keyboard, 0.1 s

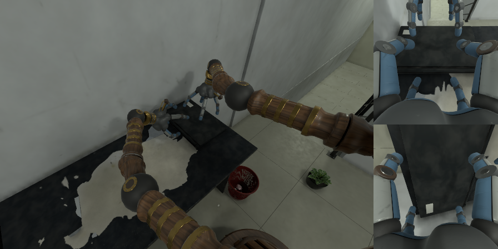R 100 786 895, -22 96 -17, -97 -20 12, 195, tips 0 -110 179, 109 0 179, 0 109 179, -109 0 179. L -57 766 767, 64 57 52, 76 -58 -30, 140, tips 0 80 179, 80 0 179, 0 -80 179, -80 0 179. Camera 1620, 1 72 69, 100 -1 0

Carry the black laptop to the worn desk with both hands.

R> f3 w1 L> d1 f3 x1
